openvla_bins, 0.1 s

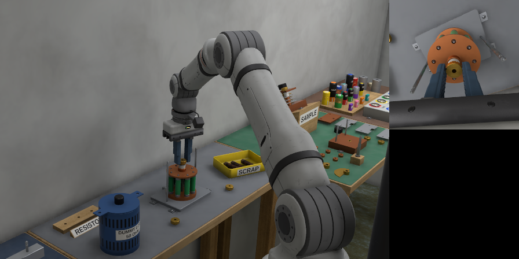R -36 85 1615, -4 93 37, -83 18 -52, 23. Camera 1603, 4 -93 -37

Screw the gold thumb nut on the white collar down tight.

128 128 128 130 87 112 89
